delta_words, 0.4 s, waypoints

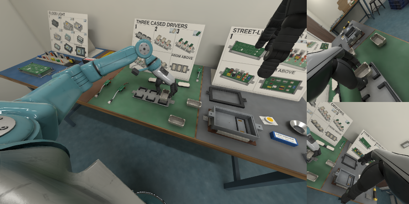R 187 78 180, 0 100 0, 56 0 83, 96, tips 15 -12 123, 21 106 124, 4 106 125. L 58 366 386, 3 100 -1, -94 3 35, 31, tips 16 -22 124, 21 -68 126, 4 -69 125. Base. Camera 411, 0 74 67, 100 0 0

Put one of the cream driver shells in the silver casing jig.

L left 1 down 16 near 2 ccw 1 close 15t501494499i500503500m500502499
